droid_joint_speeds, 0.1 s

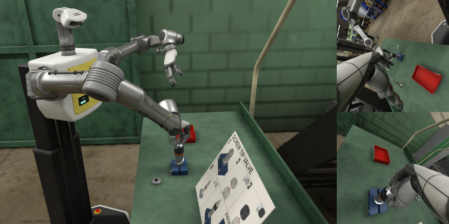R joints 99 42 -120 96 -38 15 131, 565 17 139, 0 0 -100, 21 98 0, 36, tips 14 23 134, 26 75 136, 6 76 135, -11 44 71. L joints 3 93 11 119 -65 65 110, 449 349 336, 44 12 -89, -3 99 12, 104, tips 9 10 133, 26 -112 135, 6 -113 135, -11 -44 71. Torso joints 802. Base. Camera 915 -1043 784, -32 86 -40, 94 34 -2

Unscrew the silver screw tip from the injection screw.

[0.00, 0.00, 0.00, 0.00, 0.00, 0.00, 0.00, 0.69, 0.000, 0.016, 0.001, 0.000, 0.012, 0.001, 0.005, 0.012, 0.001, 0.000, 0.000, 0.000, 0.00, 0.00, 0.00, 0.00, 0.00, 0.00, 0.00, 0.00, 0.000, 0.000, 0.000, 0.000, 0.000, 0.000, 0.000, 0.000, 0.000, 0.000, 0.000, 0.000, 0.000, 0.000, 0.000, 0.00]
